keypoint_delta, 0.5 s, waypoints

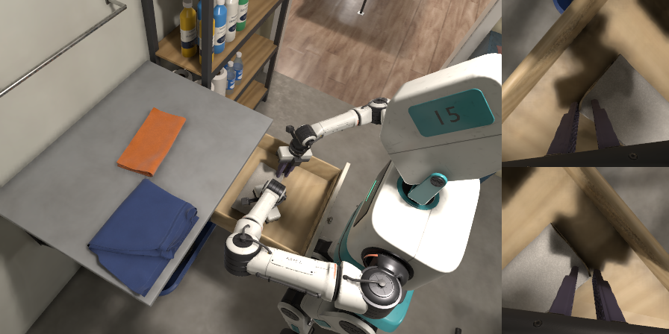R 274 1178 754, -13 99 -2, 97 13 22, 26. L 172 1178 555, -5 99 12, -38 -13 92, 23. Base. Camera 1201, 10 83 55, 99 -12 0

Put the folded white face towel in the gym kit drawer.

R500502501520505502520497503 L500501499506505488509499479
